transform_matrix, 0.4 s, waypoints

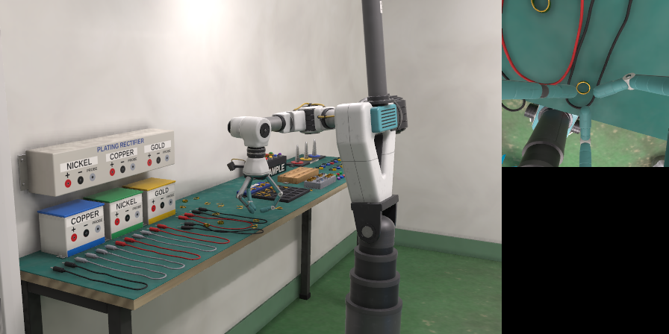R 414 -1 10, 0 0 -100, -10 -99 0, 24, tips 0 -18 168, 16 9 168, -16 9 168. Base. Camera -594 1526 542, 55 -81 -19, -83 -56 0
matrix: 0.995 -0.101 -0.001 0.414 -0.101 -0.995 -0.005 -0.001 0.000 0.005 -1.000 0.010; gripper: 0.024; thumb: 0.000 -0.018 0.168; index: 0.016 0.009 0.168; middle: -0.016 0.009 0.168
base: 0.000 0.000 0.000

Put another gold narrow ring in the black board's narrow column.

matrix: 0.994 -0.108 -0.002 0.413 -0.108 -0.994 -0.001 0.001 -0.002 0.002 -1.000 -0.020
